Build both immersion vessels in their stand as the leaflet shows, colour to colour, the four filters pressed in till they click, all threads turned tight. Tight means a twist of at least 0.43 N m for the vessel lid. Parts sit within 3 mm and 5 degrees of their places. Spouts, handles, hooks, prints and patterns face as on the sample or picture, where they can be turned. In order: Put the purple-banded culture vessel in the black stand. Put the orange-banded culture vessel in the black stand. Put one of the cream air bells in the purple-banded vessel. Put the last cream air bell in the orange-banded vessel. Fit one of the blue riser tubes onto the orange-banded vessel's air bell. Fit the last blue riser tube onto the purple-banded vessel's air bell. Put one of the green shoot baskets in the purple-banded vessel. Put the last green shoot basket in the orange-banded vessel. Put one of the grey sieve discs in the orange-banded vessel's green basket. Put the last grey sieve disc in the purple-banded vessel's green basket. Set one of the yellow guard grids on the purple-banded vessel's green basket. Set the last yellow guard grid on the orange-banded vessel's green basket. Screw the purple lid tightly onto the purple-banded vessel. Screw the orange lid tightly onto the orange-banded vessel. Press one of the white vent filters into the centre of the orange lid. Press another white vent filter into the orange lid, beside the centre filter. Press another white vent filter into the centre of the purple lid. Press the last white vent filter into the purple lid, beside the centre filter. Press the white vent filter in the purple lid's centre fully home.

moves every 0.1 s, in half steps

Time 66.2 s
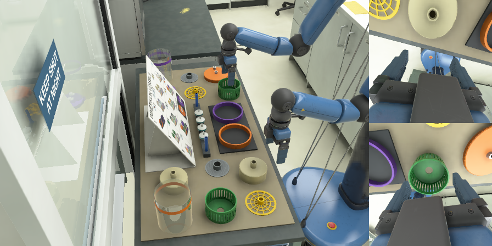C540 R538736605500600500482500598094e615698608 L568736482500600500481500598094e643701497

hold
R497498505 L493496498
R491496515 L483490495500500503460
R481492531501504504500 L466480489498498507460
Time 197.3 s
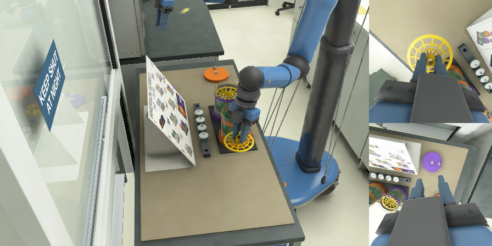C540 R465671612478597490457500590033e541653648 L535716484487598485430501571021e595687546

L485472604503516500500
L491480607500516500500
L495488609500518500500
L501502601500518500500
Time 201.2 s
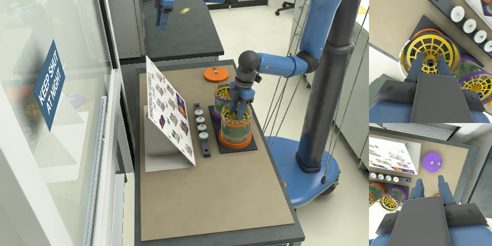C540 R465671612478597490457500590033e541653648 L537726524483598490448500586034e613695568

L501480502
L500464500
L500450500
L499446508500504503500
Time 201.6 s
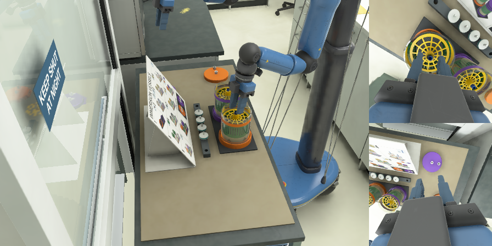C540 R465671612478597490457500590033e541653648 L537717524482598489448500586034e610694567

L496456524499510506500
L494464543501518507491
L490466562502526512500
L487464574501532514500
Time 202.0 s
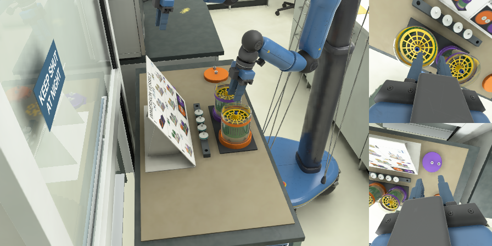C540 R465671612478597490457500590033e541653648 L536709535474596493463496593034e611694569

L485464581501532514500
L486466585503532513500
L486466588503532513500
L483464591501532514500
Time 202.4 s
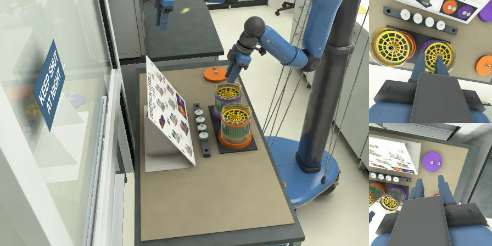C540 R465671612478597490457500590033e541653648 L533701554463593502488493599025e615695571

L482464596501532514500
L483464598500532513500
L483464598498532514500
L483464598498532514500
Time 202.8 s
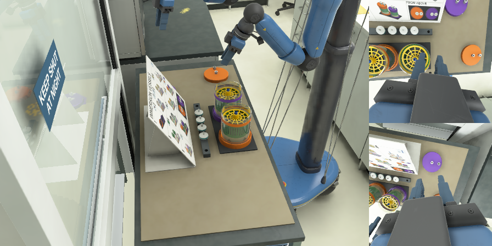C540 R465671612478597490457500590033e541653648 L529693576455589511513494599025e614695573

L483464598498532514500
L483462598497532515500
L483462598497530515500
L484464592496528514500
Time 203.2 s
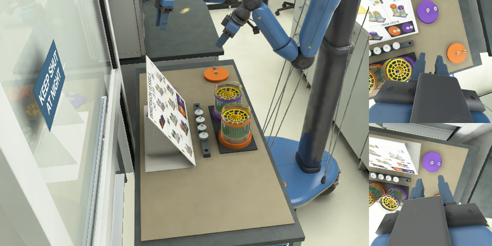C540 R465671612478597490457500590033e541653648 L526685598449584520536500593025e610694575

L485466581496524514500
L490472564497518510500
L494482543498510504500
L496490524
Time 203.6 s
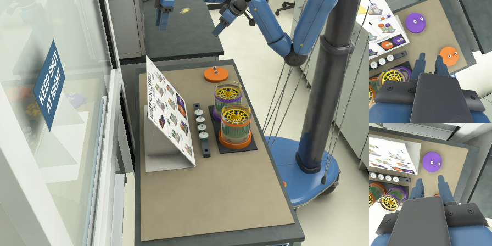C540 R465671612478597490457500590033e541653648 L524679610447581523546505589025e604693580

hold
hold
hold
hold
hold
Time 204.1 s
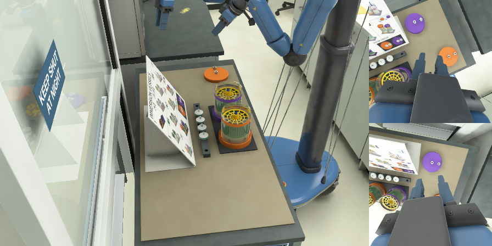C540 R465671612478597490457500590033e541653648 L524679611447581523546505589025e603693580

R500504500 L500504500
R500514500e501516502 L500512500e502514499
R503524500e500528500 L500522500e498526501
R500530500e500536500 L500530500e498534501
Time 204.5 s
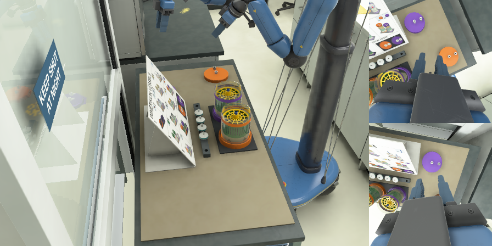C540 R465675612478597490457500590033e542656648 L524682611447581523546505589025e603696580

R499536498e500538500 L500538500e502538499
R500546500e503544500 L500546500e508542497
R501548502e504546502 L501548502e509542498
R500544500e501544502 L503544500e506542498
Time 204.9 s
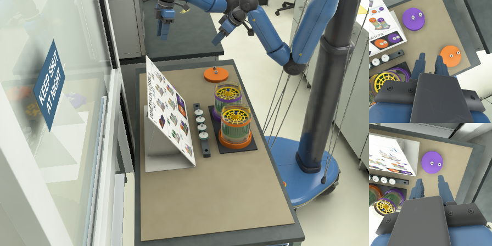C540 R465685612478597490457500590033e542665648 L524692611447581524546505589025e605705580

R500538500e500542500 L502540499e502542499
R500536500e500540500 L500538500e500540500
R500538500e500540500 L500540500e502540499
R500542500e503542500 L500542500e502540499
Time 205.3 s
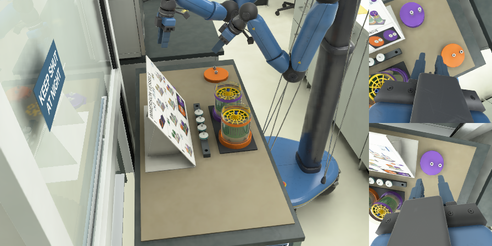C540 R465694612478597490457500590033e542674648 L524701611447581524546505589025e605714579

R500540500e500542500 L500538500e500540500
R500536500e500540500 L500534500e498540501
R502538499e500540500 L500538500e500540500
R502538499e500540500 L501540502e502540499
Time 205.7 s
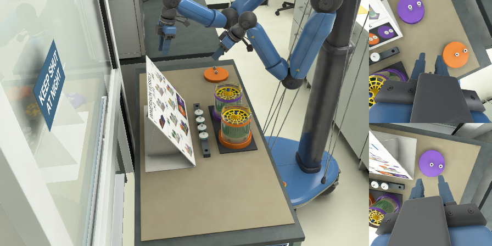C540 R465703612478597490457500590033e542683648 L524710611447581524546505589025e605723579

R500540500e500542500 L501540502e503540500
R500536500e500540500 L500538500e500540500
R501538502e500542500 L500538500e502540499
R500536500e500540500 L500536500e500540500
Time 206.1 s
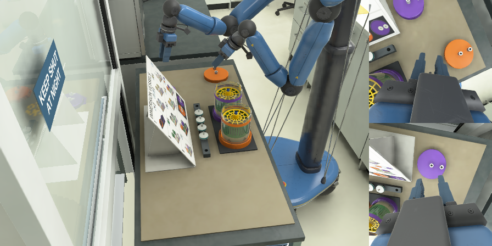C540 R465711612478597490457500590033e542692648 L524719611447581524546505589025e605732579

R500538500e500540500 L500538500e500540500
R500538500e500540500 L500538500e500540500
R500538500e500540500 L502538499e500540500
R500538500e500542500 L502538499e500540500
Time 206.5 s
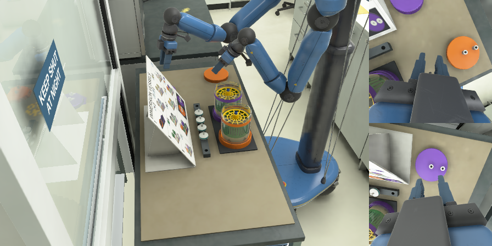C540 R465720612478597490457500590033e542700648 L524728611447581524546505589025e605740579

R500540500e500542500 L500540500e502540499
R501540502e501542502 L500538500e502540499
R501538502e500540500 L501538502e500540500
R500534500e500540500 L501536502e498540501
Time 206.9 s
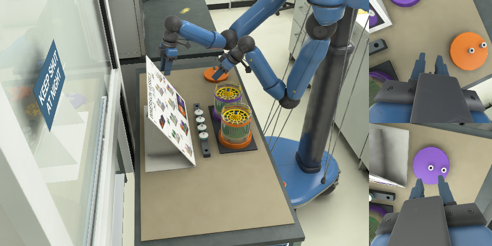C540 R465729612478597490457500590033e542709648 L524737611447581524546505589025e605749579

R502528499e499536498 L500528500e491538502
R502520499e499528498 L500520500e491530502
R500510500e499514498 L500510500e496516501
L500502500
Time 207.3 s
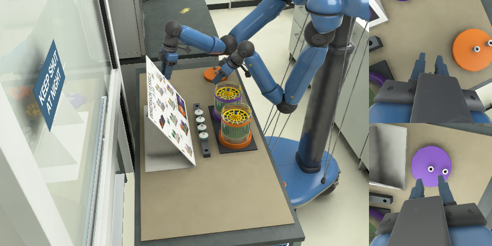C540 R465734612478597490457500590033e541715648 L524742611447581524546505589025e603756580

hold
hold
hold
hold
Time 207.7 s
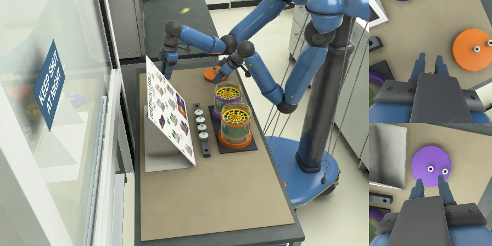C540 R465734612478597490457500590033e541715648 L524741611447581523546505589025e603755580

R499504498503492500500
R496508498504484502500
R496508498506474501500
R497508500509466498500
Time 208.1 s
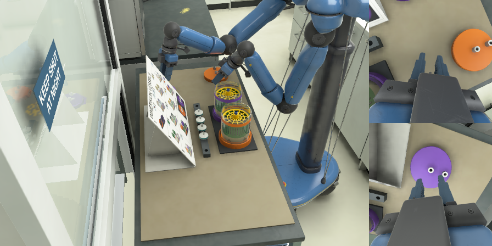C540 R464735612480597490443497582033e541714648 L524742611447581523546505589025e603755580

R497506500510464500500
R499506498508464501500
R499506498508464501500
R497504500509464498500
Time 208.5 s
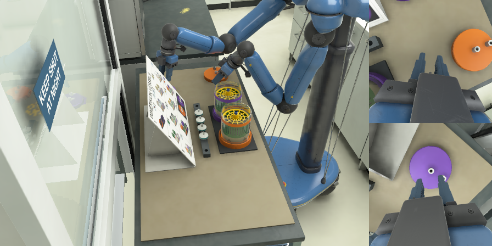C540 R464737611482598492423492563033e540713647 L524742611447581523546505589025e603755580

R497506500509464498500
R499506498507464499500
R499506498507464499500
R497506500507464499500
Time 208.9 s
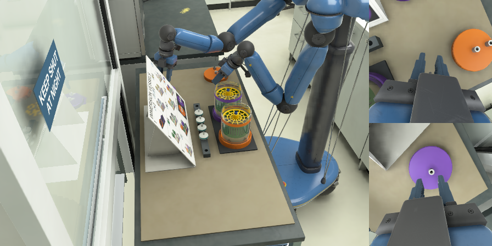C540 R463738611486599493408490538033e539710647 L524742611447581523546505589025e603755580

R497506500507464499500
R499506498507464499500
R499506498506464498500
R497506500506464498500
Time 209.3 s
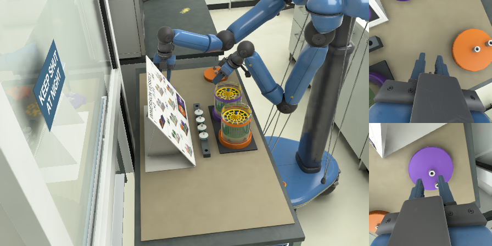C540 R463740611489599495401490510033e538708646 L524742611447581523546505589025e603755580

R497504500506464498500
R499506498506462498500
R499506498506462498500
R497506500506464498500
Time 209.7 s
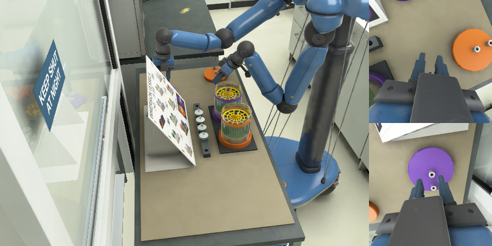C540 R462741611492600497402492481033e536705646 L524742611447581523546505589025e603755580

R497506500503464498500
R499506498503464498500
R497504500503464498500
R497504500503464498500
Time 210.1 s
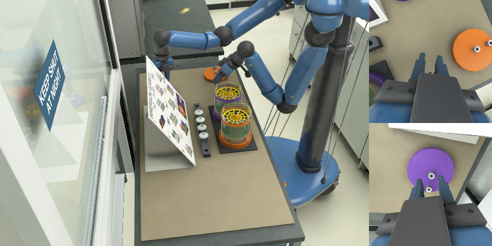C540 R461743611495600497411495454033e535702645 L524742611447581523546505589025e603755580

R497506500505464496500
R498506497505462496500
R499504498503462498500
R499506498502466499500
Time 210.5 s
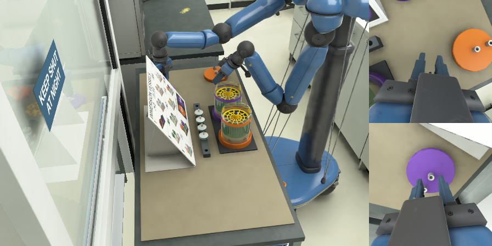C540 R461744610498600499428498431033e534697644 L524742611447581523546505589025e603755580

R497506500502472499500
R497504500500480497500
R499502498500490497500
R500500500
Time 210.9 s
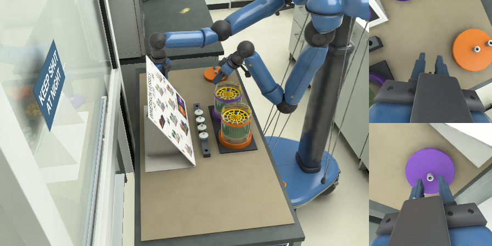C540 R460745610500600500437500422033e532694644 L524742611447581523546505589025e603755580

hold
hold
hold
R500508500
R502518499
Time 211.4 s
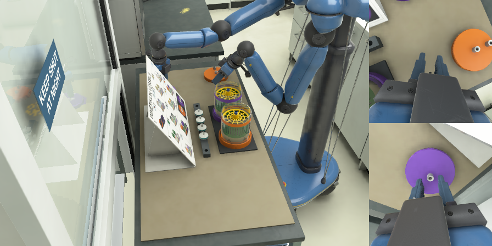C540 R460746610500600500437500422033e532694644 L524742611447581523546505589025e603755580

R503522500
R500522500
R500518500
R500512500
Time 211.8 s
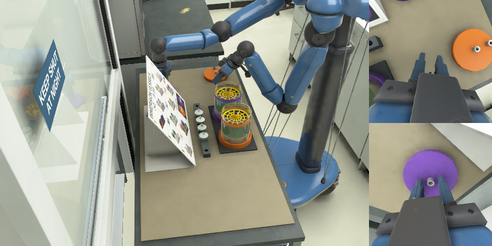C540 R461750610500600500437500422033e533695644 L524742611447581523546505589025e603755580

R500508500
R500504500
hold
hold
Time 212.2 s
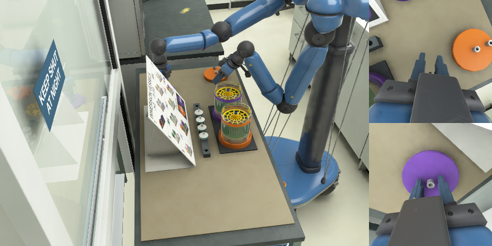C540 R461752610500600500437500422033e533695644 L524742611447581523546505589025e603755580

R500498500501498502466
hold
R502500499500500500500
hold
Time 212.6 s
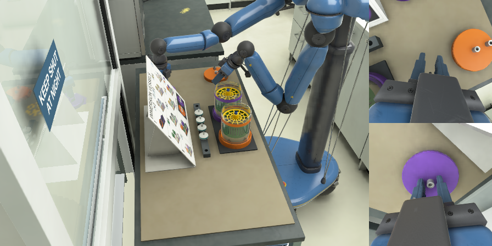C540 R461752610500600500437500422021e533696644 L524742611447581523546505589025e603755580

hold
hold
R500496500
R501486502
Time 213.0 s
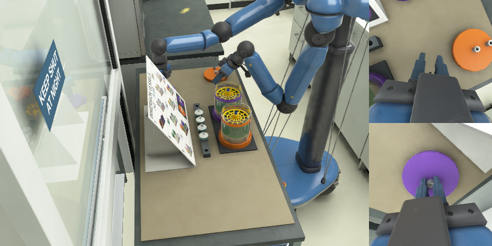C540 R461751610500600500437500422015e533696644 L524742611447581523546505589025e603755580

R501476504498498501500
R503472513496492508500
R507470525496486514500
R511472537494482518500
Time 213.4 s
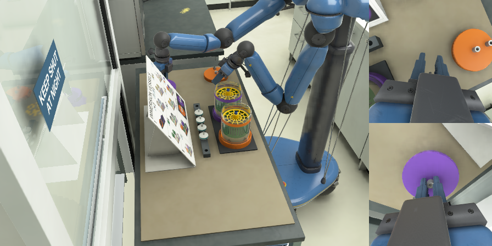C540 R462745614492600497444493418015e536705647 L524742610447581524546504589025e603755580

R515478547493482521500
R516484543495484517500
R512488528497488510500
R505492516499494506500
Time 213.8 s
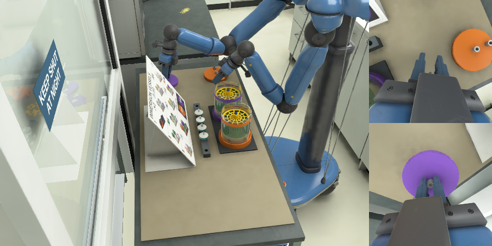C540 R465742622482598492454484412015e542719653 L524742611447581523546505589025e603755580

hold
hold
hold
hold
R502496499 L501496502
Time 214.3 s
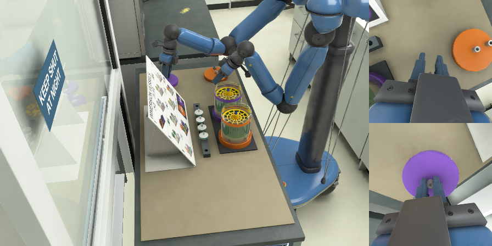C540 R465742622481598492454484412015e542719653 L524742611447581523546505589025e603755580

R502488499e499490498 L500490500e502492499
R500478500e500478500 L500480500e504480499
R500470500e500470500 L502472499e504472499
R501464502e500464500 L503464500e502466499
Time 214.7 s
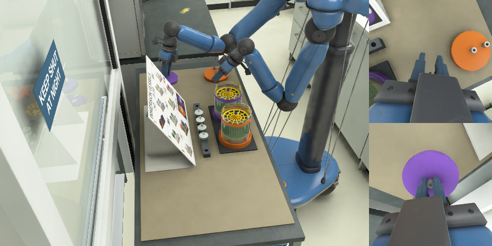C540 R464737622481598492454484412015e542715653 L524737611447581524546505589025e603751580

R500456500e499458498 L501456502e498460501
R500448500e496454498 L500448500e492456503
R502448499e498454497 L500448500e491456502
R500454500e499456498 L500456500e498458501
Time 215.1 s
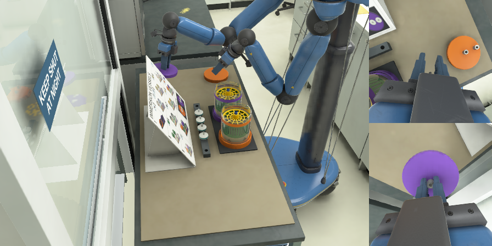C540 R465727622481598492454484412015e542705653 L524727611447581524546505589025e602742581

R500458500e500458500 L500460500e504460499
R501456502e500458500 L502456499e502458499
R500454500e500458500 L502456499e500458500
R500458500e500458500 L500460500e502460499
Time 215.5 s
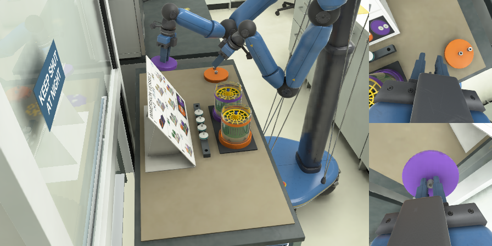C540 R464717622481598492454484412015e542696653 L524717610447581524546505589025e602732581

R500460500e500460500 L501460502e502460499
R502462499e500460500 L501460502e503460500
R502458499e500458500 L500458500e502460499
R501456502e500458500 L500458500e500460500
